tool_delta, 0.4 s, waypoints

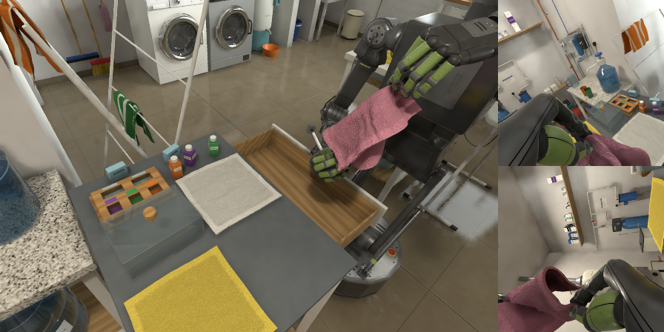R 252 429 493, 34 -76 -55, -80 7 -59, 0, tips 17 38 125, 21 51 126, 8 51 126, -12 47 121, -27 49 109. L 279 215 449, -39 91 14, 90 34 28, 0, tips 16 -37 125, 22 -53 126, 8 -50 126, -13 -47 122, -28 -49 109. Base. Camera 1495, 4 70 72, 100 -6 0

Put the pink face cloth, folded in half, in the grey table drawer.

R545501494498454478501t503541478i497475488m496487493r500500500l499500500 L475515504496497492500t504459478i495527487m497512493r500500500l500499500 B500500500
